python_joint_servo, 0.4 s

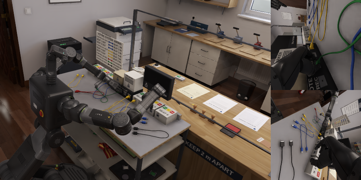R joints 102 69 -76 77 122 -87 -84, 501 -402 1072, 34 0 -94, 0 100 0, 21, tips 15 22 124, 15 72 125, 7 44 75, -10 40 66, -21 39 59. L joints 115 24 -142 82 53 9 4, 652 88 906, 71 -3 -70, 2 100 -2, 0, tips 17 -38 123, 16 -58 125, 7 -45 63, -10 -43 56, -22 -41 51. Torso joints 253. Base. Camera -512 -1277 1941, 62 62 -49, 74 -67 9
right.servo_j([1.782, 1.200, -1.329, 1.336, 2.125, -1.517, -1.460])
right.gripper.move(0.021)
right.move_thumb(0.015, 0.022, 0.124)
right.move_index(0.015, 0.072, 0.125)
right.move_middle(0.007, 0.044, 0.075)
right.move_ring(-0.010, 0.040, 0.066)
right.move_little(-0.021, 0.039, 0.059)
left.servo_j([2.013, 0.412, -2.483, 1.434, 0.932, 0.153, 0.066])
left.gripper.move(0.000)
left.move_thumb(0.017, -0.038, 0.123)
left.move_index(0.016, -0.058, 0.125)
left.move_middle(0.007, -0.045, 0.063)
left.move_ring(-0.010, -0.043, 0.056)
left.move_little(-0.022, -0.041, 0.051)
torso.move(0.253)
base.move(0.000, 0.000, 0.000)

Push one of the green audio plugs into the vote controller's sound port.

right.servo_j([1.782, 1.197, -1.330, 1.330, 2.125, -1.518, -1.462])
right.move_ring(-0.010, 0.040, 0.065)
left.servo_j([2.003, 0.393, -2.485, 1.401, 0.934, 0.152, 0.072])
left.move_thumb(0.018, -0.067, 0.108)
left.move_index(0.023, -0.025, 0.108)
left.move_middle(0.007, -0.045, 0.062)
left.move_ring(-0.011, -0.043, 0.056)
left.move_little(-0.022, -0.042, 0.051)
